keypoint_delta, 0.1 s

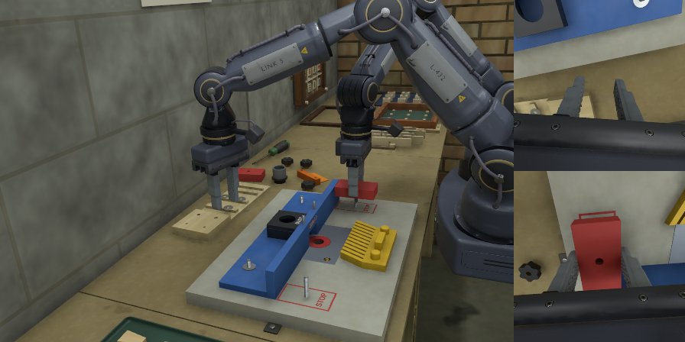R 205 425 991, 0 100 0, -41 0 -91, 49. L -87 371 842, 0 100 0, -66 0 -75, 36. Base. Camera 503, -2 35 94, 100 6 0

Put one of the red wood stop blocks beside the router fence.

R500504500496499491504500509 B500500500
